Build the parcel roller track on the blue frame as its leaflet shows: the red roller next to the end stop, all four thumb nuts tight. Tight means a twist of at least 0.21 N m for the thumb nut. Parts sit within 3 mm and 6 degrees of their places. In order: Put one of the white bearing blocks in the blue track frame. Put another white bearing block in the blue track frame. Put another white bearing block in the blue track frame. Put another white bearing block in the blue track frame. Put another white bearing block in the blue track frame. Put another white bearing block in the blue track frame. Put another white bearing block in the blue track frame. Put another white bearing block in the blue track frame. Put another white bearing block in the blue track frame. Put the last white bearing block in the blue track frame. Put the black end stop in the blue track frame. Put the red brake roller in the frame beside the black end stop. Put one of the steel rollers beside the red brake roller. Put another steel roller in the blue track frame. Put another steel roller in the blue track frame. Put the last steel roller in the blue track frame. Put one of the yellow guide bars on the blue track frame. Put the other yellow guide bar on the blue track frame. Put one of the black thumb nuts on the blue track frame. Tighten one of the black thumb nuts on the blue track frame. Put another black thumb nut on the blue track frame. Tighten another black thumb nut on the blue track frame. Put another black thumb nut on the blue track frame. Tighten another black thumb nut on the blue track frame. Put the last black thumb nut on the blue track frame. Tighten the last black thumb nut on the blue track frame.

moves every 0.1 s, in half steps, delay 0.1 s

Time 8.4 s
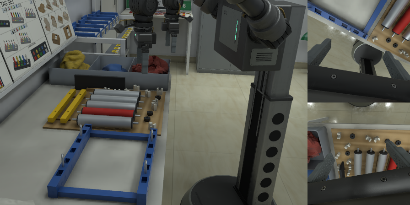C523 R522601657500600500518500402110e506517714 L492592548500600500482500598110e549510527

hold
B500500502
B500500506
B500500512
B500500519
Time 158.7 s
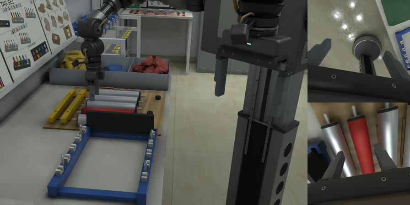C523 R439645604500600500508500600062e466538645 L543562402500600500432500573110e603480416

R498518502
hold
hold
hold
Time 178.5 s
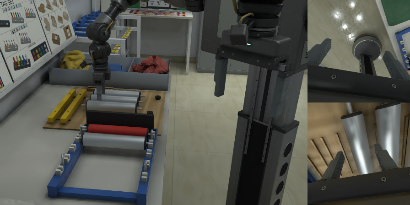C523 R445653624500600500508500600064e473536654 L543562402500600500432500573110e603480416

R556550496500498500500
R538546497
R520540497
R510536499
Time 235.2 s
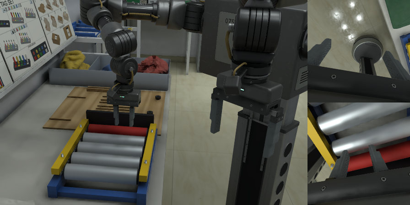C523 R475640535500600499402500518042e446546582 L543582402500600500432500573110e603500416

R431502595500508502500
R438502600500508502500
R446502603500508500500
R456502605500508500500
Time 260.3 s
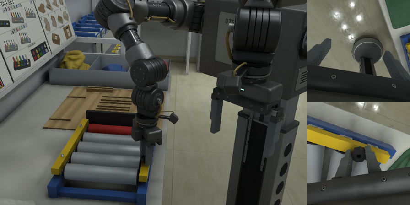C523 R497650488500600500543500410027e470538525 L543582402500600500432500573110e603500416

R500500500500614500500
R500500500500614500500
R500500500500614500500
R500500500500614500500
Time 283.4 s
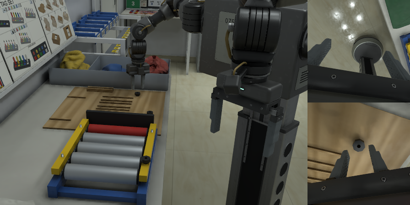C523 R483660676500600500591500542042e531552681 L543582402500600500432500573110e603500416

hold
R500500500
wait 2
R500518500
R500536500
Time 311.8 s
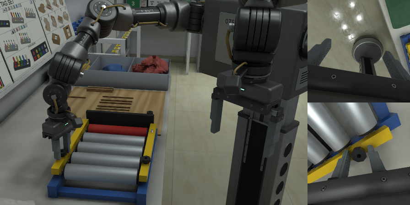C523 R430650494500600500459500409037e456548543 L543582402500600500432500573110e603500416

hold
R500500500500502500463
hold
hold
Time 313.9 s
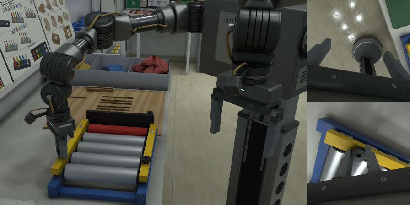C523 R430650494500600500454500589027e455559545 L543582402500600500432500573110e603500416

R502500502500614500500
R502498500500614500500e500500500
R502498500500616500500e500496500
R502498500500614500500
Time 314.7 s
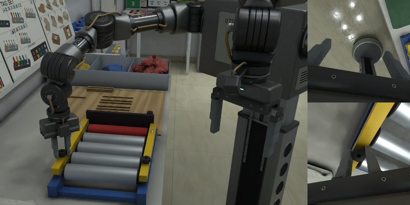C523 R430650495500600500588500547027e455558546 L543582402500600500432500573110e603500416

R502498500500616500500e500496502
R502498500500616500500e500496500
R502498500500614500500e500498502
R502498500500614500500e500498502
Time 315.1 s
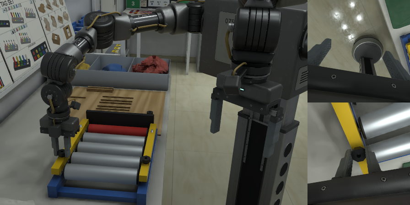C523 R430650495500600500596500471027e455559546 L543582402500600500432500573110e603500416

R502498500500616500500
R502498500500616500500e500508502
R500498500500592500500
R500498500500552500500
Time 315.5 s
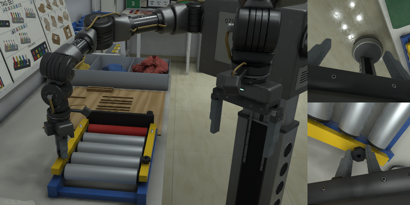C523 R430650495500600500548500412027e455560546 L543582402500600500432500573110e603500416

hold
hold
hold
R500498500500500500510
hold
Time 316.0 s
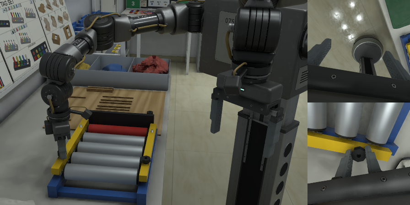C523 R430650495500600500535500406027e455560546 L543582402500600500432500573110e603500416

hold
hold
hold
hold
R502500500500476500500
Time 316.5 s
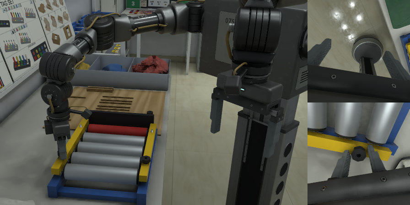C523 R430650494500600500535500406037e455560546 L543582402500600500432500573110e603500416

R502500500500434500500
R500500500500400500500
R500500502500386500500
R500500500500386500500
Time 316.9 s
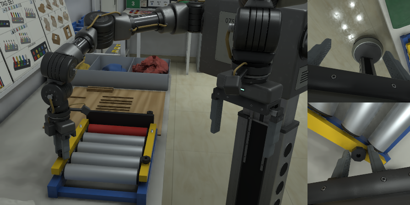C523 R430650494500600500574500433037e455559546 L543582402500600500432500573110e603500416

R500498500500384500500e501472492
R500500500500386500500
R500498502500384500500
R502498502500386500500
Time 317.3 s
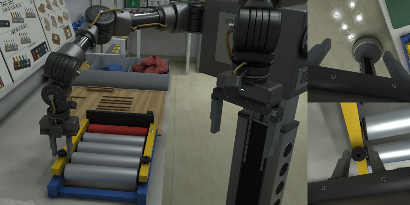C523 R430650494500600500599500515037e455553544 L543582402500600500432500573110e603500416

R500498500500386500500e503490495
R500500500500386500500
R500500500500384500500e500500498
R500500500500384500500
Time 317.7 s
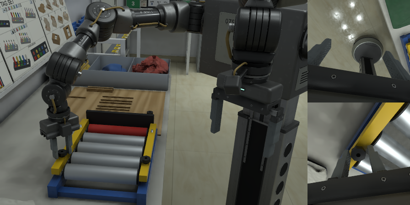C523 R430650495501600500567499574037e456551544 L543582402500600500432500573110e603500416

R500500500498386500500e497502505
R500500500498386500500e499500504
R500500502500384500500e498506502
R500500500500384500500
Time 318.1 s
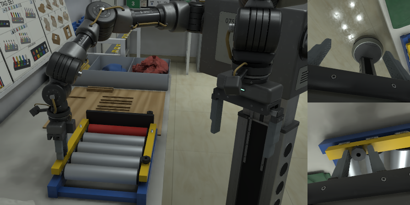C523 R430650495500600500496500600037e455551544 L543582402500600500432500573110e603500416

R500500500500384500500e502502500
R500500500500384500500e498502500
R500500500500386500500e498506502
R500498500500386500500 Le500498500
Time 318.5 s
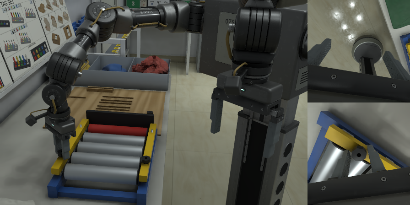C523 R430650495500600500420500560037e456552544 L543582402500600500432500573110e603501416

R500498500498384500500e496496503
R500498500498386500500e499504506
R500504502500386500500e496510503
R500498500500384500500e498500500
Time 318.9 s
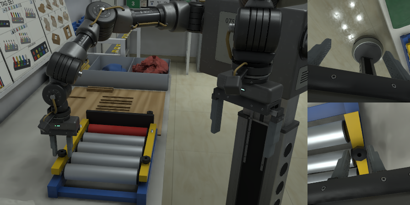C523 R430650495500600500400500496037e455551544 L543582402500600500432500573110e603500416

R500498500500384500500
R500500500500384500500e501492496
R500500500500386500500
R502500500500408500500
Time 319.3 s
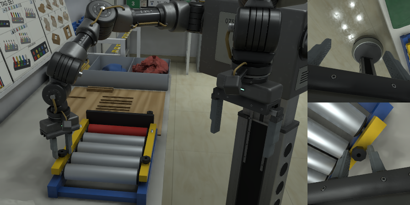C523 R430650495500600500433500426037e456550543 L543582402500600500432500573110e603500416

R500498500500450500500
hold
hold
hold
R500500502500500500463
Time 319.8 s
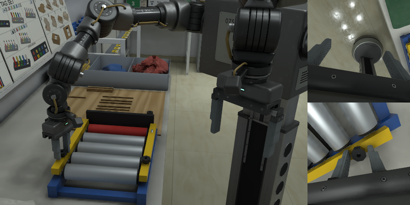C523 R430649494500600500459500409037e456548543 L543582402500600500432500573110e603500416

hold
hold
hold
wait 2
R502500500500524500500
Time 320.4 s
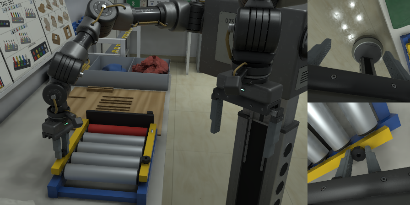C523 R430650494500600500459500409027e456548543 L543582402500600500432500573110e603500416

R502500500500568500500
R502500500500604500500
R502500500500618500500
R502500500500622500500
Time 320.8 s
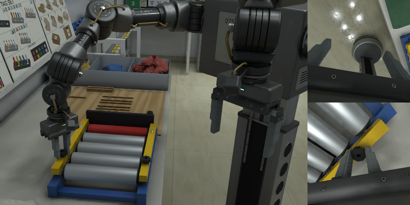C523 R430650494500600500428500431027e456551544 L543582402500600500432500573110e603500416

R502500502500622500500
R502500502500620500500
R502500502500620500500
R502500502500622500500
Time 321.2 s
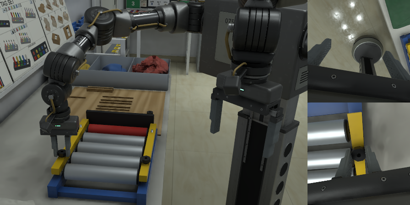C523 R430650494500600500400500506027e455556545 L543582402500600500432500573110e603500416

R502500500500620500500e502510502
R502500500500620500500
R502500500500620500500e502498500
R502500500500620500500e500498500
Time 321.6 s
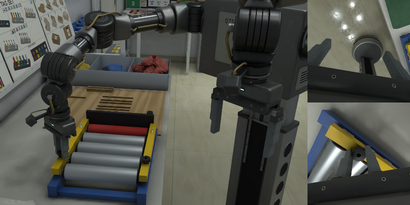C523 R430650494500600500437500577027e455559546 L543582402500600500432500573110e603500416

R502500500500622500500e500498500
R502500500500620500500e500502500
R502498500500620500500e503500504
R502498500500620500500e500500498
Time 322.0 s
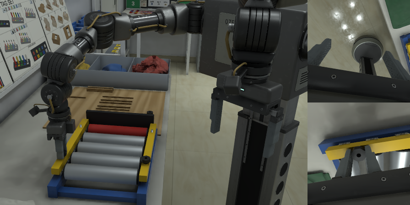C523 R430650494500600500513500599027e455559546 L543582402500600500432500573110e603500416

R502498500500620500500e500500500
R502498500500622500500e500500500
R502498500500620500500e500500500
R502498500500620500500e500496498
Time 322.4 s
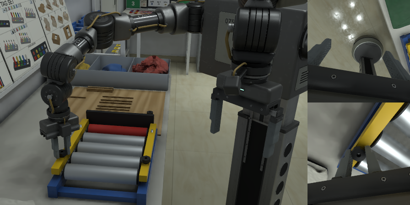C523 R430650495500600500582500557027e455559546 L543582402500600500432500573110e603500416

R502498500500620500500
R502498500500620500500e500500500
R502498500500620500500e500498500
R502498500500598500500e499490496
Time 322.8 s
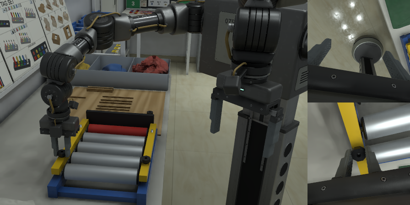C523 R430650495500600500598500480027e455559546 L543582402500600500432500573110e603500416

R502498500500554500500
hold
hold
hold
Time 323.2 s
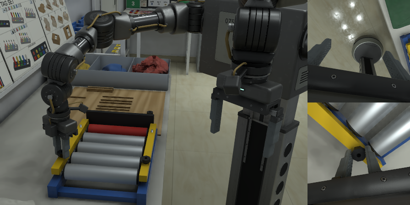C523 R430650495500600500581500441027e455558546 L543582402500600500432500573110e603500416

R502498500500502500515
hold
hold
hold
hold
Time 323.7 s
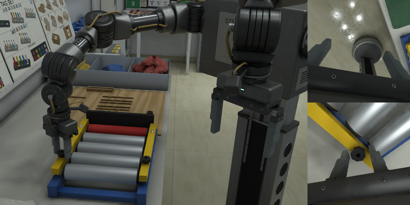C523 R430650494500600500580500440042e455558546 L543582402500600500432500573110e603500416

hold
R500496500 L500496500
R500484500e500486500 L500484500e500486500
R500468500e500468500 L500468500e500468500
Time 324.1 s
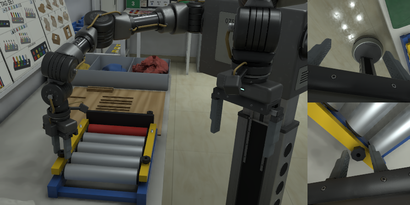C523 R430649494500600500580500440042e455558546 L543582402500600500432500573110e603500416

R500452502e500454502 L500452502e500454500
R500442502e498446502 L502442502e500448502
R500444502e498448502 L502444502e500450502
R500450500e500452500 L500448500e500452502
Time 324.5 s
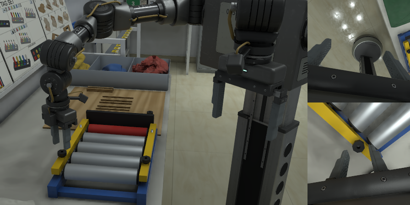C523 R430639494500600500580500440042e455550546 L543572402500600500432500573110e603492416

R500458500e500456500 L500456500e500456500
R500458500e500456500 L500458498e500456500
R500456500e500456500 L500458500e500456500
R500456500e500458500 L500456500e500456500
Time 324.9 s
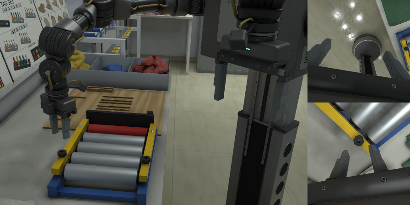C523 R430630494500600500580500440042e455540546 L543563402500600500432500573110e603483416

R500464500e502462498 L500462502e500460498
R502478502e502474498 L500478500e499472494
hold
R500500500
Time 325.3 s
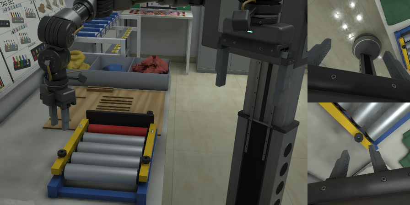C523 R430624495500600500580500440042e455533546 L543557402500600500432500573110e603475416

L500500500
hold
hold
R513502520500492500500
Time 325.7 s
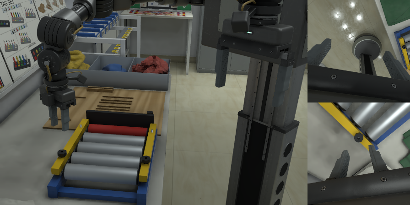C523 R430625495500600500580500440042e455533546 L543557402500600500432500573110e603475416

R528506542500482500500
R542512569500470500500
R551516586500462500500
R556518593500460498500e474498599
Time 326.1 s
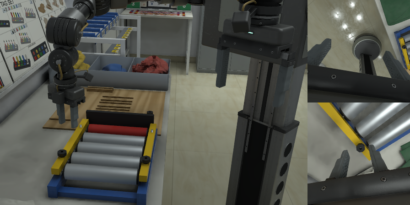C523 R436626504500600500588501452042e451533555 L543557402500600500432500573110e603475416

R560518594500458498500e479498594
R562516592500458498500e484498589
R562518594500458500500e490502584
R560518594500458500500e494502586
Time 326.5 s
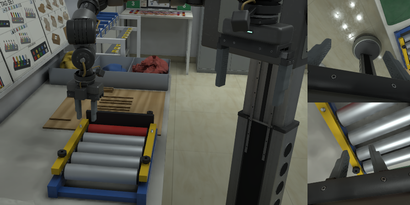C523 R448630522500600500598500479042e446533574 L543557402500600500432500573110e603475416

R558518595500458498500
R558520595502458498500
R558518595502458500500
R560518592500458500500
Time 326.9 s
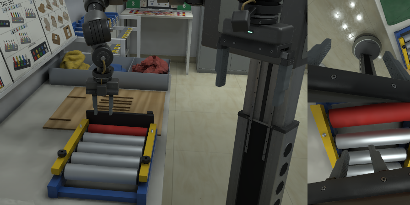C523 R459634541500600500600500508042e446534590 L543557402500600500432500573110e603475416

R560518592500458498500e512510573
R560518594500458498500e516508570
R560518596502458500500
R560518594500458500500
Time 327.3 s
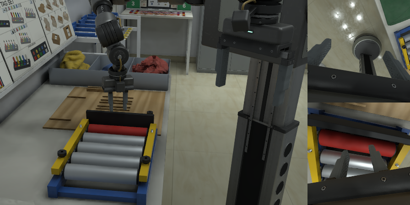C523 R471637559500600500593500536042e448536605 L543557402500600500432500573110e603475416

R557518591500458500500
R557520591500458500500
R553522585500458500500
R550522578500458500500
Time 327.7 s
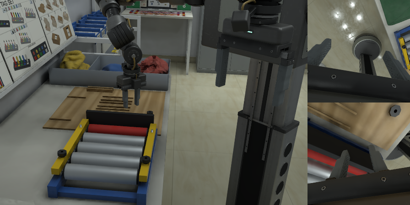C523 R482641578500600500579500561042e453539621 L543557402500600500432500573110e603475416

R545524572500458500500
R542528565500460500500
R537534559500462500500
R536548557500474498500
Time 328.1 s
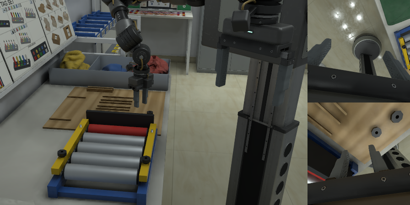C523 R492647593500600500556500583042e462542637 L543557402500600500432500573110e603475416

R536562555
R524562541500498500500
R514550524
R503528506e507518503
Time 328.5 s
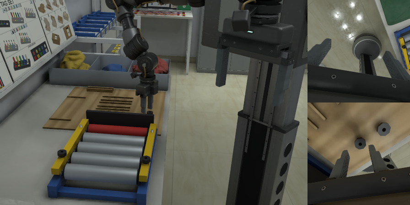C523 R496658601500600500552500585042e465545641 L543557402500600500432500573110e603475416

R502514502e507510507
hold
hold
hold
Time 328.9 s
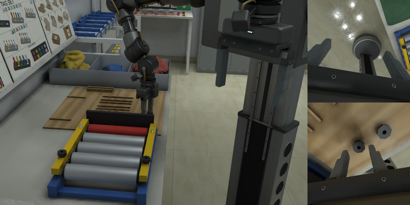C523 R497660602500600500552500585042e466548641 L543557402500600500432500573110e603475416

hold
hold
R502518498500504500500
R502536498500506500500
R502546500
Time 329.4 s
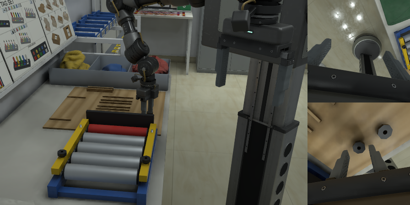C523 R497663601500600500553500585042e466548641 L543557402500600500432500573110e603475416

R500538500
R500524500
hold
hold
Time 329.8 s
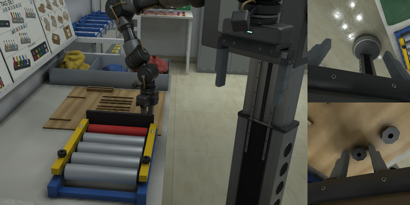C523 R497669601500600500554500584042e465554637 L543557402500600500432500573110e603475416

hold
R500498500500500500460
R500500500500500500460
R500500500500500500460
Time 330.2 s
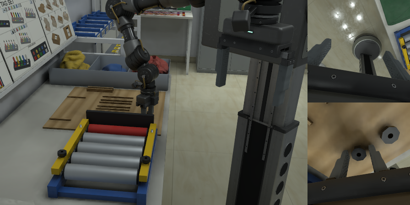C523 R497669601500600500554500584038e465554637 L543557402500600500432500573110e603475416

R500500500500500500470
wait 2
R498486500
R498460498
R489430492
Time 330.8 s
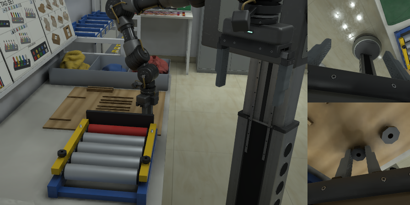C523 R497668601500600500554500584027e465553638 L543557402500600500432500573110e603475416

R479410479
R467410470500494500500
R461426465500486500500
R461450467502476500500
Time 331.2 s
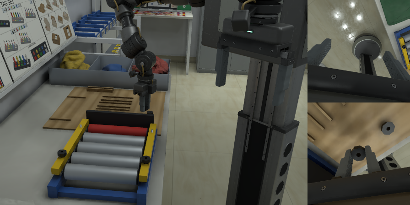C523 R493653598500600499553501585027e465544642 L543557402500600500432500573110e603475416

R463466469502466500500
R467476470502460500500
R468482472500458500500
R467484470500458500500
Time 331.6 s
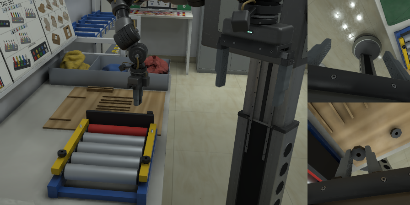C523 R486645592500600500535500594027e463541640 L543557402500600500432500573110e603475416

R465484469500458502500
R461486465500458502500e480492471
R458488464500458500500
R456492462500460500500
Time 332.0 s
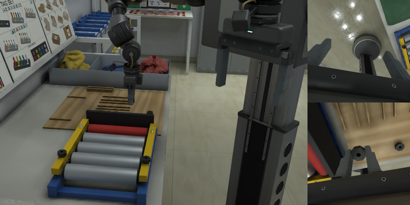C523 R479642586500600500506500600027e460540635 L543557402500600500432500573110e603475416

R456494460500458500500
R454494460500458500500
R452494458500458500500
R452496458500460500500
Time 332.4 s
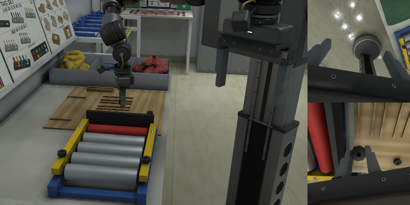C523 R470640578500600500478500597027e457540629 L543557402500600500432500573110e603475416

R451496456500460500500
R451496456500458502500
R452496458500458502500
R452496458500458500500
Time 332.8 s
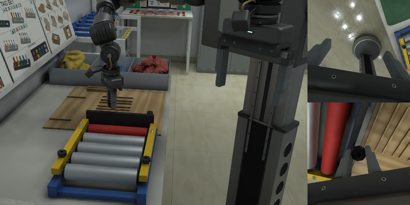C523 R460639568500600500448500585027e452540620 L543557402500600500432500573110e603475416

R452496458500460500500e484492458
R452496458500460500500
R451496456500458502500
R451496456500458500500
